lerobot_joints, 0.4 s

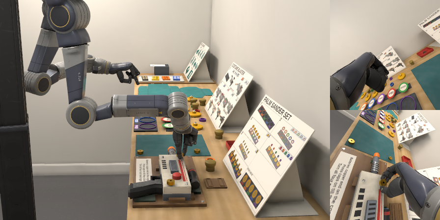R joints 35 10 -18 81 39 -80 -75, 446 -220 63, 0 0 -100, 57 82 0, 15, tips 13 31 124, 24 62 125, 6 60 124, -10 40 59, -21 40 53. L joints 26 -20 16 112 79 -58 -79, 409 274 220, 62 -16 -76, -74 20 -65, 0, tips 21 -44 80, 17 -48 125, 6 -44 74, -10 -40 66, -22 -39 59. Torso joints 796. Base. Camera -35 -1524 614, 30 92 -27, 95 -30 1
{"right_j1.pos": 34.6, "right_j2.pos": 10.4, "right_j3.pos": -18.2, "right_j4.pos": 81.0, "right_j5.pos": 38.7, "right_j6.pos": -80.1, "right_j7.pos": -74.9, "right_grip.pos": 16, "right_thumb_x.pos": 12.9, "right_thumb_y.pos": 31.0, "right_thumb_z.pos": 124.0, "right_index_x.pos": 24.2, "right_index_y.pos": 62.2, "right_index_z.pos": 124.8, "right_middle_x.pos": 6.2, "right_middle_y.pos": 59.7, "right_middle_z.pos": 123.8, "right_ring_x.pos": -9.6, "right_ring_y.pos": 39.9, "right_ring_z.pos": 58.8, "right_little_x.pos": -21.2, "right_little_y.pos": 40.2, "right_little_z.pos": 53.4, "left_j1.pos": 26.1, "left_j2.pos": -20.3, "left_j3.pos": 16.2, "left_j4.pos": 112.4, "left_j5.pos": 78.6, "left_j6.pos": -57.7, "left_j7.pos": -78.6, "left_grip.pos": 0, "left_thumb_x.pos": 21.3, "left_thumb_y.pos": -44.2, "left_thumb_z.pos": 80.2, "left_index_x.pos": 17.1, "left_index_y.pos": -48.3, "left_index_z.pos": 124.7, "left_middle_x.pos": 6.0, "left_middle_y.pos": -43.7, "left_middle_z.pos": 74.3, "left_ring_x.pos": -9.8, "left_ring_y.pos": -40.1, "left_ring_z.pos": 65.9, "left_little_x.pos": -22.4, "left_little_y.pos": -38.6, "left_little_z.pos": 59.5, "t1.pos": 796.5, "forward.pos": 0.0, "left.pos": 0.0, "turn_left.pos": 0.0}

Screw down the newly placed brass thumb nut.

{"right_j1.pos": 30.1, "right_j2.pos": -4.5, "right_j3.pos": -19.9, "right_j4.pos": 94.9, "right_j5.pos": 11.7, "right_j6.pos": -55.8, "right_j7.pos": -22.6, "right_grip.pos": 0, "right_thumb_x.pos": 18.7, "right_thumb_y.pos": 44.7, "right_thumb_z.pos": 120.1, "right_index_x.pos": 22.6, "right_index_y.pos": 56.6, "right_index_z.pos": 123.3, "right_middle_x.pos": 6.2, "right_middle_y.pos": 56.7, "right_middle_z.pos": 122.8, "right_ring_x.pos": -10.5, "right_ring_y.pos": 41.7, "right_ring_z.pos": 56.8, "right_little_x.pos": -21.1, "right_little_y.pos": 40.9, "right_little_z.pos": 51.6, "left_j1.pos": 26.0, "left_j2.pos": -20.1, "left_j3.pos": 16.2, "left_j4.pos": 112.2, "left_j5.pos": 78.4, "left_j6.pos": -57.7, "left_j7.pos": -78.5, "left_grip.pos": 0, "left_thumb_x.pos": 20.9, "left_thumb_y.pos": -44.3, "left_thumb_z.pos": 80.8, "left_index_x.pos": 16.7, "left_index_y.pos": -48.5, "left_index_z.pos": 124.3, "left_middle_x.pos": 6.2, "left_middle_y.pos": -43.7, "left_middle_z.pos": 74.5, "left_ring_x.pos": -9.8, "left_ring_y.pos": -40.1, "left_ring_z.pos": 65.8, "left_little_x.pos": -22.4, "left_little_y.pos": -38.7, "left_little_z.pos": 59.7, "t1.pos": 796.5, "forward.pos": 0.2, "left.pos": 0.1, "turn_left.pos": 0.0}
